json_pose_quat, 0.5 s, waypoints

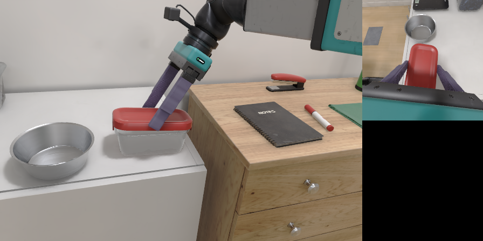R 644 299 83, -9 54 -84, 99 -7 -15, 97. Camera 108 421 381, 82 -29 -49, -29 -95 8
{"arm": {"position": [0.644, 0.299, 0.083], "rotation": [0.241, -0.713, -0.640, -0.155], "gripper": 0.097}}

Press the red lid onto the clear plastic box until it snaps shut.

{"arm": {"position": [0.637, 0.305, 0.075], "rotation": [0.189, -0.710, -0.655, -0.175], "gripper": 0.087}}
